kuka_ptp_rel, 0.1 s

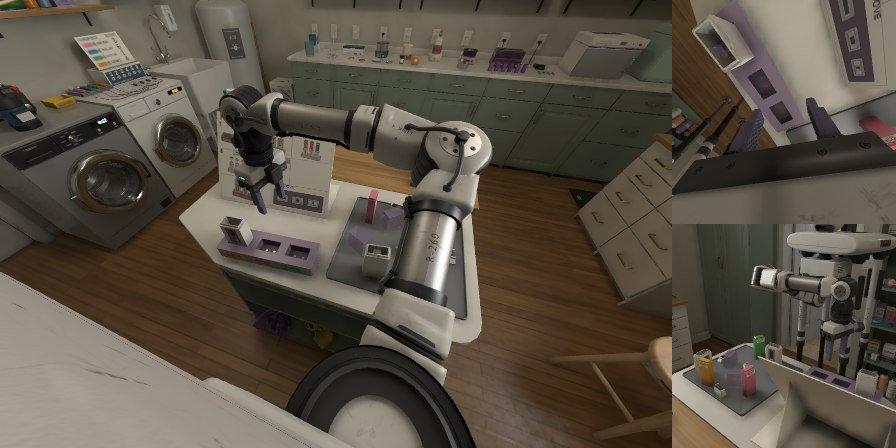R joints 9 110 -84 102 -70 92 13, 588 339 180, 1 -1 -100, 99 -16 1, 60. Torso joints 633. Base. Camera 244 29 564, 63 24 -74, 36 -93 0

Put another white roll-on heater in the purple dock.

PTP_REL {A1 3.71, A2 0.15, A3 0.29, A4 0.90, A5 0.12, A6 0.11, A7 0.88}
